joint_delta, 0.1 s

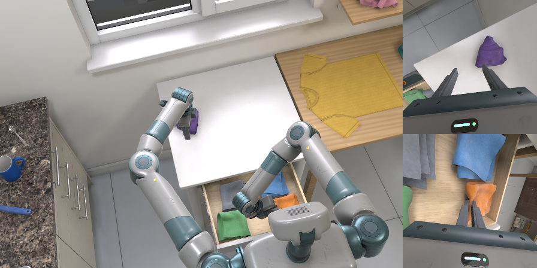R joints 84 -3 -125 111 -95 93 119, 380 -75 704, 3 -57 -82, -3 -82 57, 9. L joints 94 26 -99 66 -87 81 113, 778 210 891, 9 0 -100, 96 -28 9, 75. Torso joints 640. Base. Camera -280 254 2536, 52 -5 -85, -22 -97 -8

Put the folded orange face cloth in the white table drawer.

R499500499499500500499529 L500500500499500500499500 B500500500
